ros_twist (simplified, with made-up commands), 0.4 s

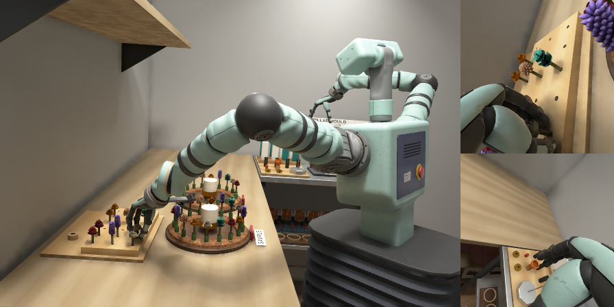R 456 -363 310, 0 0 -100, 100 0 0, 81, tips 13 -10 103, 18 89 104, 3 90 105. L 409 576 43, 6 18 -98, -100 -6 -7, 17, tips 13 -24 104, 20 -53 106, 5 -54 105. Base. Camera -383 1085 454, 67 -71 -20, -72 -69 7

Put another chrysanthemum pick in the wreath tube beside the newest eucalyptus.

right_twist: {linear: {x: 0.000, y: 0.000, z: 0.000}, angular: {x: 0.00, y: 0.00, z: 0.00}}
right_gripper: {position: 0.081}
right_thumb: {thumb_x: 0.000, thumb_y: 0.000, thumb_z: 0.000}
right_index: {index_x: 0.000, index_y: 0.000, index_z: 0.000}
right_middle: {middle_x: 0.000, middle_y: 0.000, middle_z: 0.000}
left_twist: {linear: {x: 0.000, y: 0.000, z: 0.000}, angular: {x: 0.00, y: 0.00, z: 0.00}}
left_gripper: {position: 0.005}
left_thumb: {thumb_x: 0.000, thumb_y: -0.008, thumb_z: 0.000}
left_index: {index_x: 0.000, index_y: 0.007, index_z: 0.000}
left_middle: {middle_x: 0.000, middle_y: 0.011, middle_z: 0.000}
cmd_vel: {linear: {x: 0.000, y: 0.000}, angular: {z: 0.000}}
